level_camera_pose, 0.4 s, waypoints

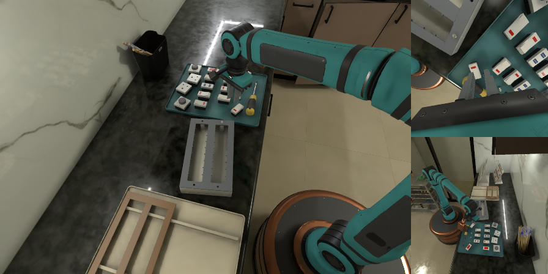R 86 601 594, 0 100 -1, -66 0 75, 22. Base. Camera 692, -2 82 57, 100 3 0
R522650398500600499434500575022 B500500500

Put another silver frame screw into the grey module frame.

R526650407500600500401500513022
